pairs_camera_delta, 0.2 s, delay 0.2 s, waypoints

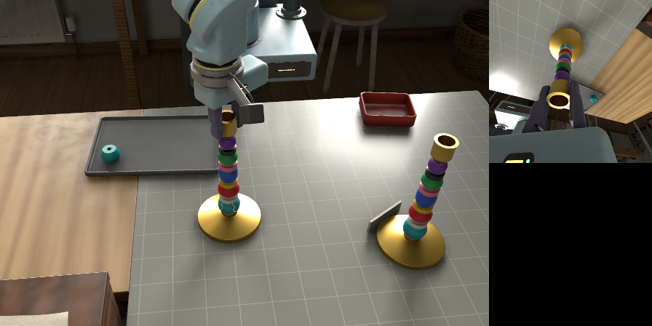R -36 -51 721, 0 74 68, -74 45 -50, 29. Camera 656, 0 -74 -67

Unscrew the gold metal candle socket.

position x=+11 y=+3 z=-3 rotation rx=+0.0 ry=-37.1 rz=-34.4 grip=-29
